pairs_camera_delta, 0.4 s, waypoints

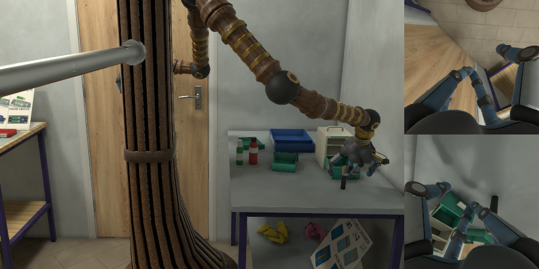R 615 158 1614, 2 75 66, -100 -1 5, 131, tips 0 -75 179, 6 0 182, 0 75 179, -6 0 182. L -410 -190 2194, 1 96 28, -1 28 -96, 150, tips 0 85 178, 8 0 181, 0 -85 179, -4 0 181. Base. Camera 1460, -1 -96 -28

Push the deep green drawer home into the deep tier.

R: position x=+1 y=+16 z=+29 rotation rx=-0.2 ry=+0.2 rz=-0.1 grip=-1 thumb thumb_x=+0 thumb_y=+0 thumb_z=+0 index index_x=-53 index_y=+0 index_z=-46 middle middle_x=+0 middle_y=+1 middle_z=-1 ring ring_x=+53 ring_y=+0 ring_z=-46 | L: position x=+0 y=+0 z=+0 grip=-1 thumb thumb_x=+0 thumb_y=+1 thumb_z=+0 index index_x=-52 index_y=+0 index_z=-47 middle middle_x=+0 middle_y=+0 middle_z=+0 ring ring_x=+51 ring_y=+0 ring_z=-46 | base forward=+0 left=+0 turn_left=+0.0
